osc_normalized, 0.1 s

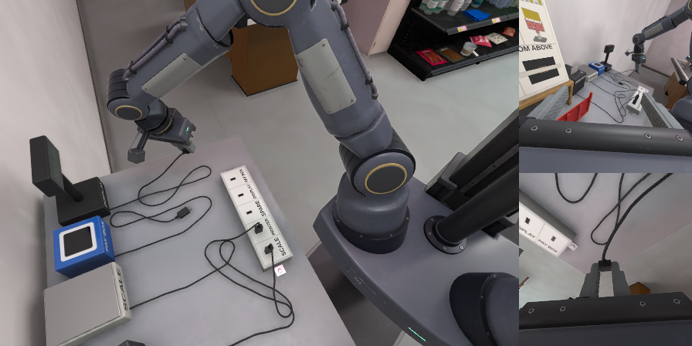R 241 -573 109, -37 0 -93, 45 -88 -18, 17. L 431 100 282, 13 -98 -16, -97 -15 17, 110. Base. Camera 451 -147 649, -44 -37 -82, -70 71 5

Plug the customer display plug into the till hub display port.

[-0.024, 0.068, 0.028, 0.069, -0.083, 0.050, 1.00, 0.000, 0.000, 0.000, 0.000, 0.000, 0.000, -1.00, 0.000, 0.000, 0.000]
